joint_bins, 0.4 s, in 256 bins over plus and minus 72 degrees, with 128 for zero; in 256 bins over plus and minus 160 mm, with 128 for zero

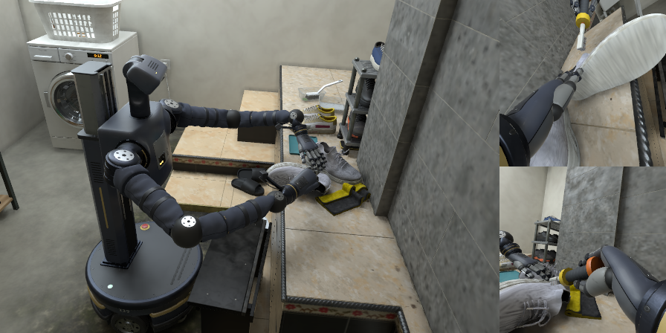R joints 76 37 -80 81 11 10 96, 686 -14 826, 28 83 -48, 63 21 74, 9, tips 16 31 125, 24 61 126, 5 49 121, -10 43 56, -22 42 51. L joints 68 40 -49 64 95 -69 -44, 678 244 716, 11 -16 -98, -54 82 -19, 29, tips 56 -104 74, 27 -143 97, 4 -153 102, -18 -145 97, -40 -123 85. Torso joints 400. Base. Camera 588 -1182 1564, -9 85 -53, 99 14 6

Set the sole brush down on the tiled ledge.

123 134 137 140 105 114 97 0 128 128 128 128 128 128 128 128 128 128 128 128 128 128 128 128 128 128 128 128 128 128 37 128 128 128 128 128 128 128 128 128 128 128 128 128 128 128 128 128 128 128
